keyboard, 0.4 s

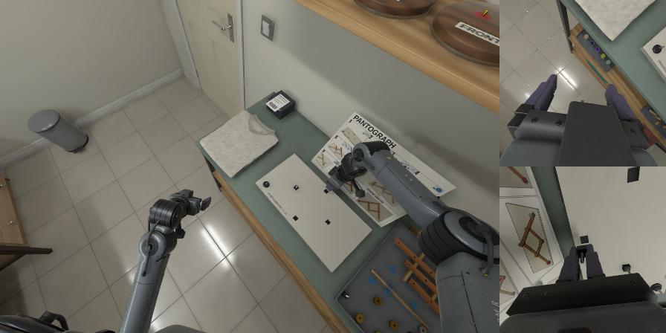R 361 787 281, 1 100 0, -78 1 -62, 17. L -206 701 201, 9 88 46, 98 2 -22, 94. Base. Camera 865, 0 90 43, 100 0 0

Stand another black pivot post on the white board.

R> f36 s2 k1 l8 x8
